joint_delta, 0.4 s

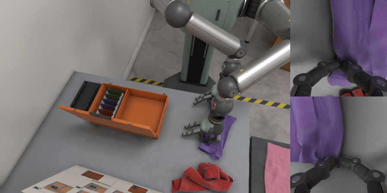R joints 113 -19 -116 89 -67 5 -64, 486 141 17, 34 -6 -94, -15 -99 1, 0, tips 0 -11 143, 23 99 132, 0 6 143, -23 97 134. L joints 107 21 -120 83 -57 7 54, 664 117 17, 25 -8 -97, 18 98 -3, 0, tips 0 10 142, 23 -99 132, 0 -4 142, -23 -96 135. Torso joints 590. Base. Camera 1040 25 896, -51 -23 -83, -29 95 -9

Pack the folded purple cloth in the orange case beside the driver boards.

R500501499502500500501500t500517492i500490507m500478488r500489507 L498498501499501501502500t500484493i500509507m500520489r500506504 B500500500
